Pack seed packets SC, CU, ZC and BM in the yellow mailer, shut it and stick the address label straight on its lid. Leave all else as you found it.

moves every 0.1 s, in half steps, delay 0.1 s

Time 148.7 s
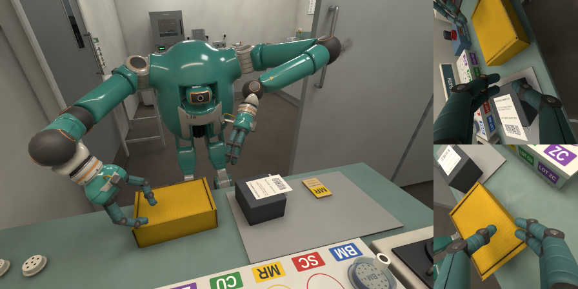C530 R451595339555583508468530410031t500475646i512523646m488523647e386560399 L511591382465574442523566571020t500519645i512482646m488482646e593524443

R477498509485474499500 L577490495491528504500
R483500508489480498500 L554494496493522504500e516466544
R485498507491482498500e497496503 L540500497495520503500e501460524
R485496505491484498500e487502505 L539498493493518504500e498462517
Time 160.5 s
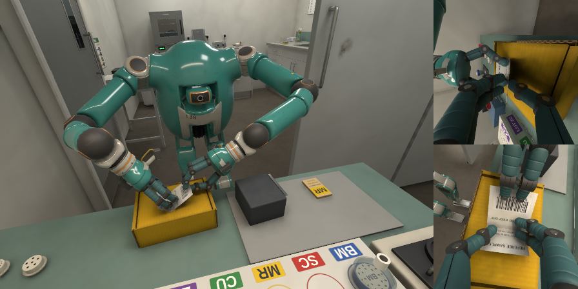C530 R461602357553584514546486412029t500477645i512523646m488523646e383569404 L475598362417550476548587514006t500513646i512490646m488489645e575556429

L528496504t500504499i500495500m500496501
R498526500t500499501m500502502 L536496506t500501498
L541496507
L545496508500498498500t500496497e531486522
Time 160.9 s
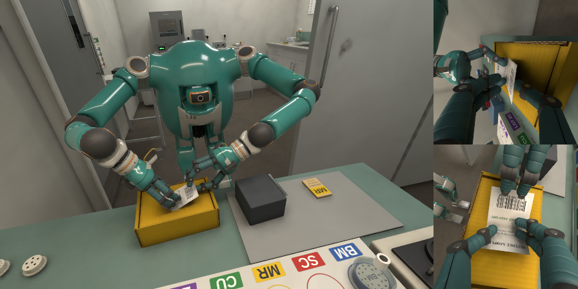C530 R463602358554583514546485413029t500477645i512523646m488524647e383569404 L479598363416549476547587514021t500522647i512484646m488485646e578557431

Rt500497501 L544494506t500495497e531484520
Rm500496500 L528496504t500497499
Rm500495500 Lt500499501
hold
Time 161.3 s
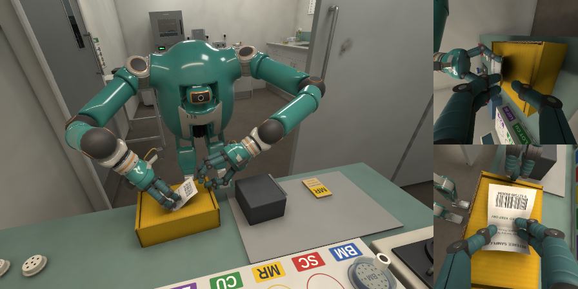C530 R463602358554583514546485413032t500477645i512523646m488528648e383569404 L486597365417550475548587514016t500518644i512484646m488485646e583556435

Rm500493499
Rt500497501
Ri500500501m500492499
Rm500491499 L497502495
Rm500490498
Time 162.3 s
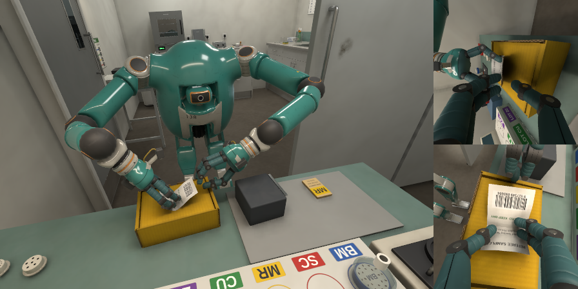C530 R463602358554583514546485413032t500476646i512522647m488527648e383569404 L486597364417550475548587514016t500517645i512484646m488485646e583556434

R485528499503504505500 L506502501503490497500
R485528499503506505500m500486497 L511502504505484495500
R488528501503506505500i500502501m500486496 L516504507508476492500
R488528501503506505500m500485496 L518504506508472492500
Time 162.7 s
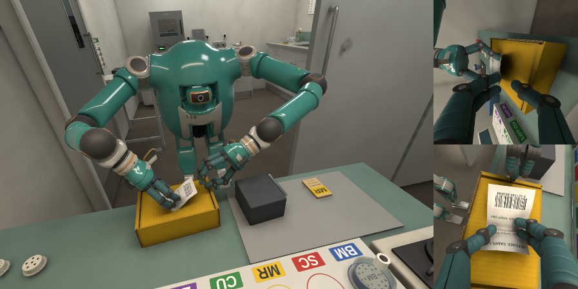C530 R463602357554583514545485412032t500476646i512522646m488526647e383569404 L487597365420552470549585519016t500517645i512484646m488485646e585551435

R488528501503506505500 L515504505508474492500
R488528501501506506500m500484496 L513504503509478494500
R488528501501506506500 L513502505507480494500
R488528501503506505500i500501500m500484495 L514504507507482494500e491452496
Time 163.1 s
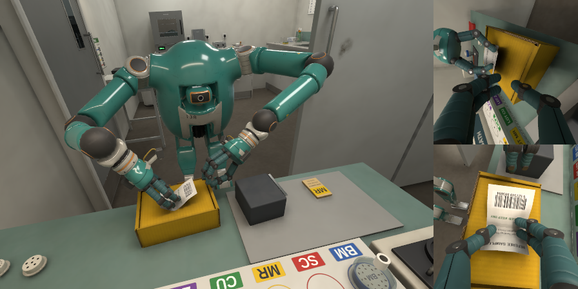C530 R463602357555583512543485411032t500475646i512523647m488526647e382569405 L491598366431559459549581533016t500517645i512484646m488485646e585534433

R488528501503506503500t500499501m500483495 L512504506509482494500e503490503
R490528502503506503500 L513506501509480494500e515522511
R490528502503506505500 L515504503508474492500e517534513
R490528502503506505500m500483494 L522506505508468492500e515532511
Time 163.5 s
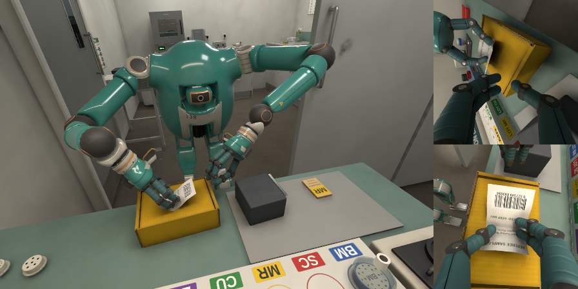C530 R463602357555583511540485410033t500475646i512524647m488525647e382570405 L495599367440564453547577544016t500517645i512484646m488485646e585530434

Rt500500501m500483494 L522508505510466492500e507524505
Rm500482494 L519510502510466490500
Rt500501500i500499500 L508526500510466490500
R492528502501502504500 L498542498510466490500
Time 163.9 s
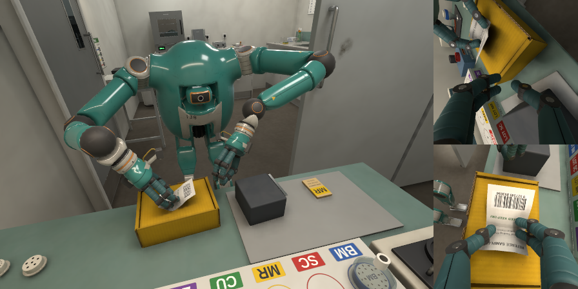C530 R462602357555583510538486409032t500474646i512524647m488524647e381570405 L500601369460572444538569561016t500517645i512484646m488485646e586537434

L491550498510470492500
Rt500502500 L489544496508474492500
Rt500501500m500487496 L489538496505482495500
Rt500506499i500496499m500493498 L488530494503492497500
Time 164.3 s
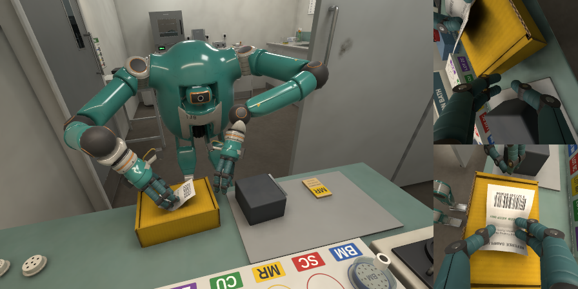C530 R462602357555583510538485409032t500474646i512524647m488524646e381570405 L499610369476578442529563572016t500517645i512484646m488485646e580543429

Rt500510497i500493498m500492498 L493520497
Rt500515495i500489497m500489497
Rt500515495i500490497m500487497 L498504498500500500500
Rt500511496m500488497 Li500499501
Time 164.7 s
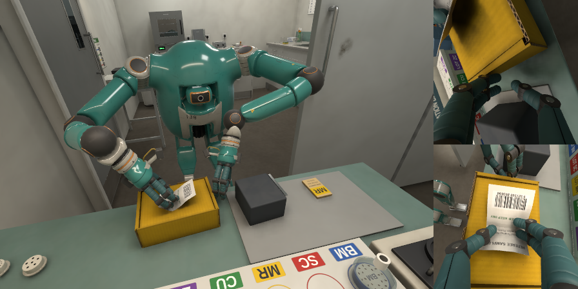C530 R462603357555583509538485409022t500482643i512517645m488524646e381570406 L498614368479579442527562574016t500517645i512484646m488485646e577546428

Rt500491503i500508502m500500501
R493516504i500510503m500501502e498496500
R495504503t500490504
R493494497505498503500t500494502i500506502m500500502
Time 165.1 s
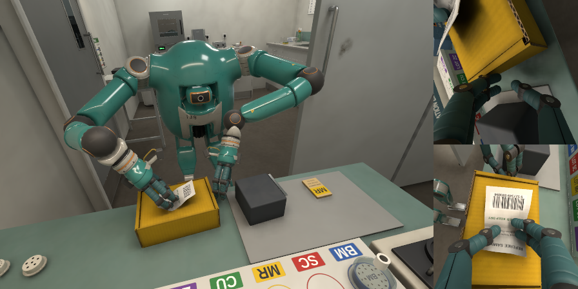C530 R462603357555583508538484409023t500481643i512519645m488524646e381570406 L498614368479579442526562574016t500517645i512484647m488485646e577546428

R484486491504494501500t500495502i500503501
R475484487502490502500i500501500m500499501
R466490487500486500500t500499500i500499500m500499500
R471498490500488500500t500501500m500499499
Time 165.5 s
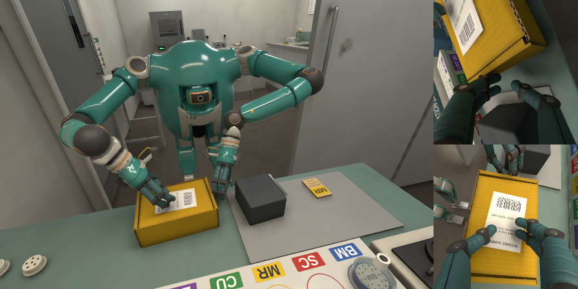C530 R458600356553584513543487411032t500475646i512524647m488524648e381566404 L498614368479579442527562574016t500517645i512484647m488485646e577546428

R484502493
Li500499500
hold
hold
hold
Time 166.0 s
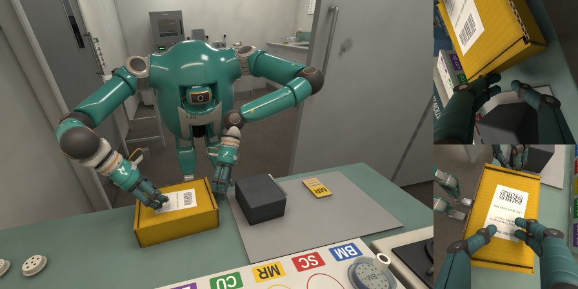C530 R455600354552584515547487413030t500476646i512523647m488523647e380566404 L498614368479579442527562574016t500517645i512484647m488485646e577546428

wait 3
R514504507500502500500
R527506512500506500500
R531508511502506500500
R527510510500504500500
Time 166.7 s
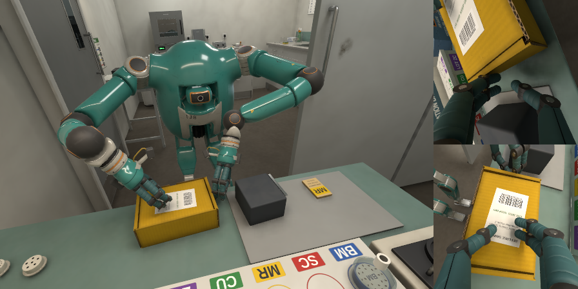C530 R459601356553584514544487411030t500476646i512523647m488523647e382567404 L498614368479579442527562574016t500517645i512484647m488485646e577546428

R516516507500504500500
R505522503
R496522499
R494528499 Li500501500
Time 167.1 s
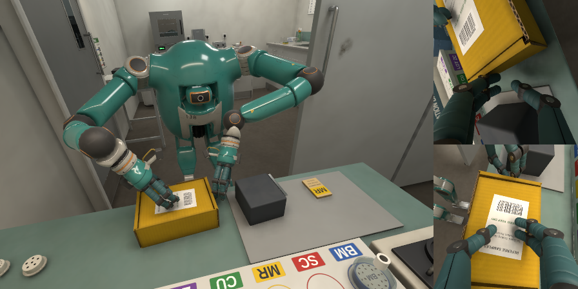C530 R462602357553584513542486410030t500476646i512523647m488522646e382568404 L498614368479579442527562574016t500517645i512484647m488485646e577546428

R493530497500498502500
R493530497501494504500t500499500m500500501
R493530497501494504500
R494528499503494503500
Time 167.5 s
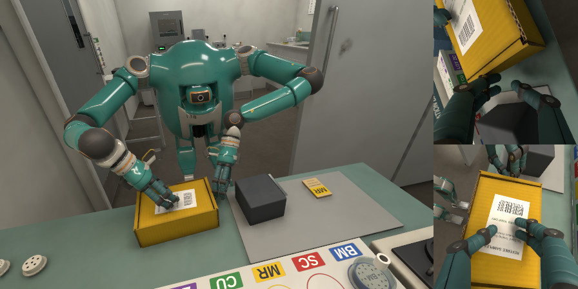C530 R462602357554583513544486411029t500477645i512523647m488523646e383569404 L498614369479579442527562574016t500517645i512484647m488485646e577546428

R494528499503494503500t500498501
R494528499503494503500m500500502
R494528499501494504500
R496528501501494504500t500497501
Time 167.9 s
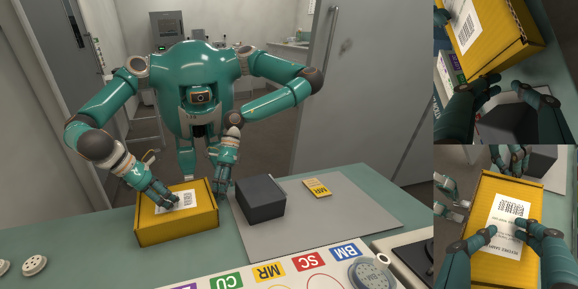C530 R462603357553583515547486413029t500477645i512523647m488523646e383568404 L498614368479579442527562574016t500517645i512485647m488485646e577546428

R498520500503496503500
R500512502
R498500502t500496502m500502503 Li500499500
R494490501
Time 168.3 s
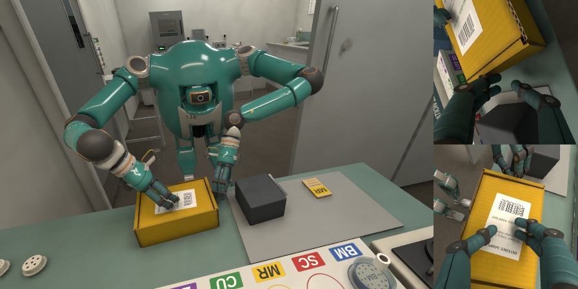C530 R462602357552584517550486414030t500476645i512523647m488522646e384568403 L498614368479579442527562574016t500517645i512485647m488485646e577546428

R481488498502502502500t500500501
R468490493500504500500t500502499m500500499
R463498492500506500500m500499498
R470500492
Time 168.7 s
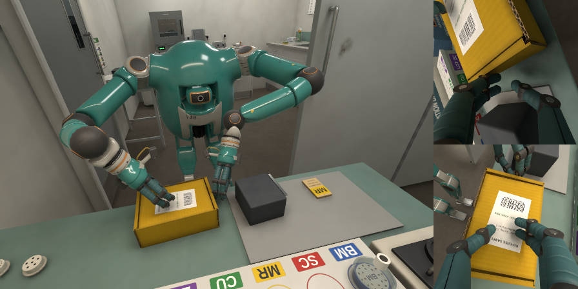C530 R457600356552584516548487413031t500475646i512523647m488524648e381567404 L498614368479579442527562574016t500517645i512484647m488485646e577546428

R483500496500502500500
hold
hold
hold
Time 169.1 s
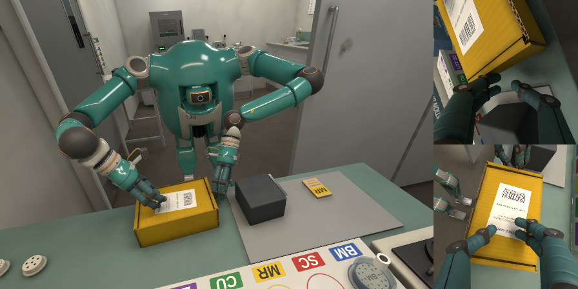C530 R454600355552584515547487413030t500476646i512523647m488523647e379566405 L498614368479579442527562574016t500517645i512484647m488485646e577546428

R498510500
R496518501
R496522501
R500520502
R511518504
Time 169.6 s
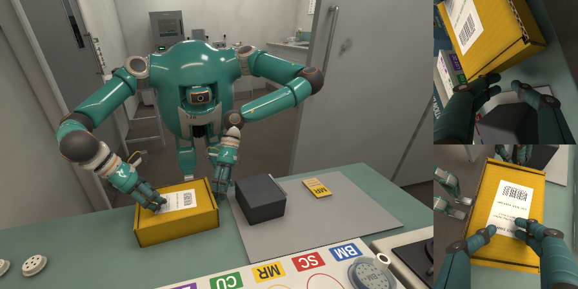C530 R453602355553584515547486413030t500476645i512523647m488523646e379567406 L498614368479579442527562574016t500517645i512484647m488485646e577546428

R526518506
R541518509502500502500
R545518510
R548518512m500503502
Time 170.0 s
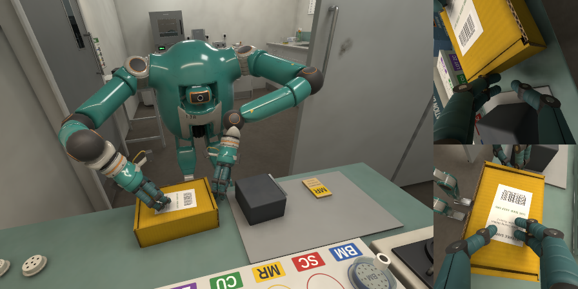C530 R457603356552584515546486412028t500477645i512523647m488521645e381568405 L498614368479579442527562574016t500517645i512484647m488485646e577546428

R548518512m500504503
R548518512t500498502m500505503
R548518512e525506492 Li500501500
R548518512t500497502m500507504
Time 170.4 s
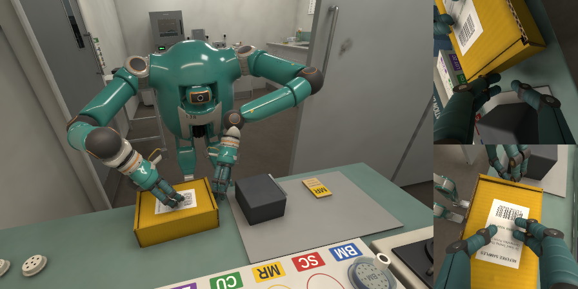C530 R466603358552584514546486412027t500477645i512523647m488519645e386569403 L498614368479579442527562574016t500517645i512484647m488485646e577546428

R548518512m500508504
R543520511
R539520510t500497501m500508503
R526520506
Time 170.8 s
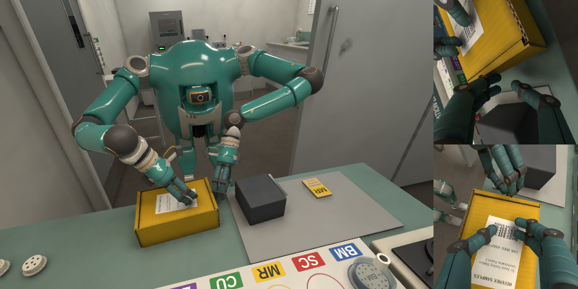C530 R476602360552584514546486412028t500477646i512523647m488521646e393569400 L498614368479579442527562574016t500517645i512484647m488485646e577546428

Rt500497501m500508503
hold
Li500499500
R505518503t500497500m500509502 L502500498
R505500503 L506492499
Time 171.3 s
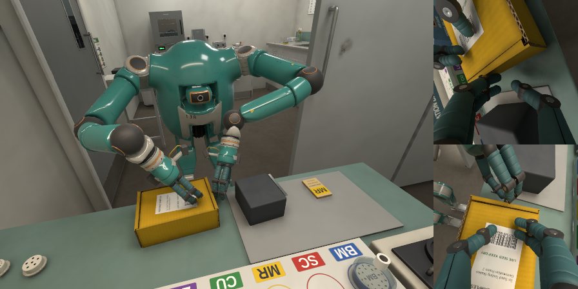C530 R478602360552584514546486412029t500476646i512523647m488522647e393569400 L498614368479579442527562574016t500517645i512484647m488485646e577546428

R500480502t500494500i500503500m500512502 L511480502t500504500i500495500m500495500
R473460500t500488500i500511500m500520501 L516470509t500513500i500486500m500486500e514472507
R440452497i500512500m500509499 L516468517t500513500i500486500m500486500e517468511
R413460495m500502498 L513464524i500490500
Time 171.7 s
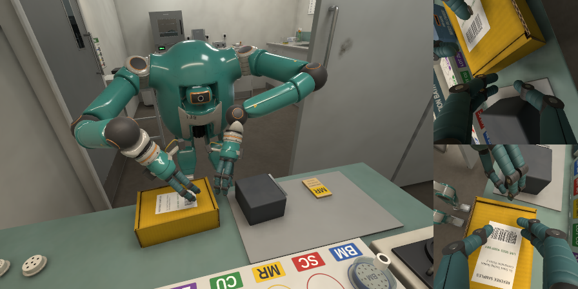C530 R474597360552584515547487412049t500467646i512529647m488537649e392567400 L501609369479579442527562574032t500525646i512476647m488477646e579543429

R400466494t500498500 L512458528t500504500
R396468495m500498499 L514456534
R394468495 L514450536
R394470495 L513446530
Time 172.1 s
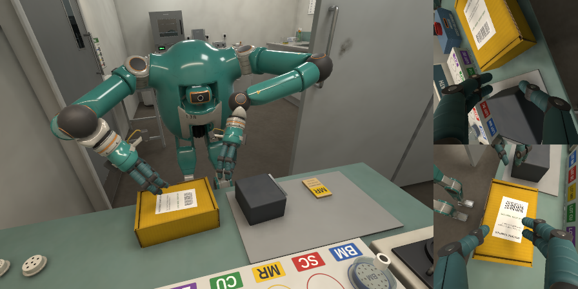C530 R452588359552584515546487412055t500463646i512535647m488536647e378562404 L504599376479579442527562574044t500531646i512469647m488470646e584536433

R394470493 L510444518
R396470493 L510448506e509458512
R400470494 L508454500
R419476496 L507464496
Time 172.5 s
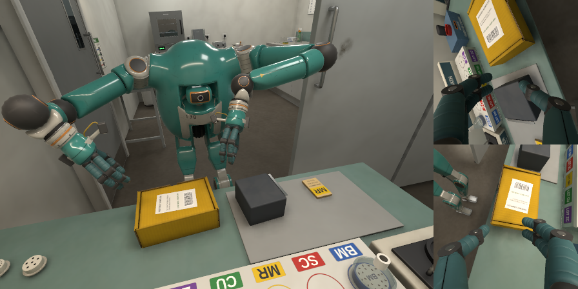C530 R429582357552584515546487412055t500463646i512535647m488536647e366557411 L506588379479579442526562574045t500531646i512469647m488470646e588528436

R444484496 L505474493
R473492498 L503486493
hold
R500502500
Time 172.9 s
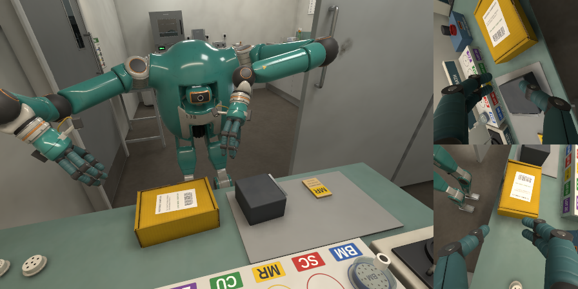C530 R419578357552584515547487413055t500463646i512535647m488536647e361553414 L507583378479579442527562574045t500531646i512469647m488470646e588524438

L500500500
hold
hold
hold
L502500502
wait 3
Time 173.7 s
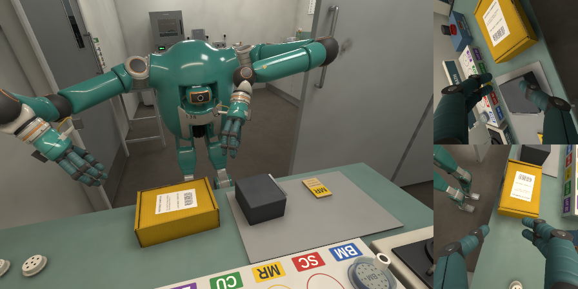C530 R419579357552584515547487413055t500463646i512535647m488536647e361553414 L507583379479579442527562574045t500531646i512469647m488470646e589524438

R500500500
hold
hold
hold
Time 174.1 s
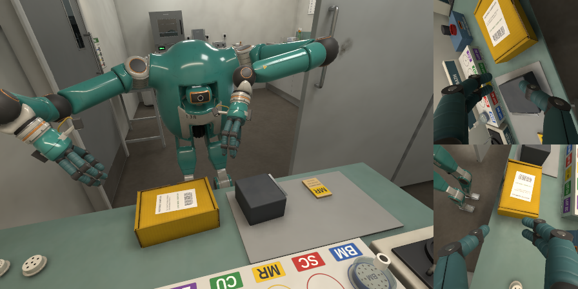C530 R419579357552584515547487413055t500463646i512535647m488536647e361553414 L507583379479579442527562574045t500531646i512469647m488470646e589524438

hold
hold
hold
hold
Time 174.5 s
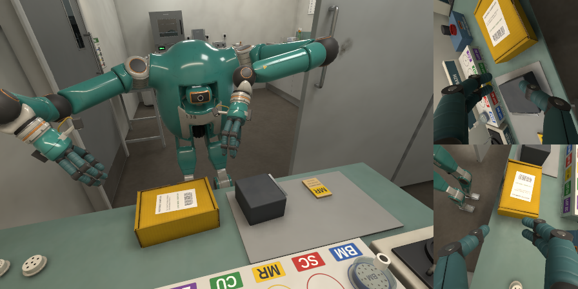C530 R419579357552584515547487413055t500463646i512535647m488536647e361553414 L507583379479579442527562574045t500531646i512469647m488470646e589524438

done
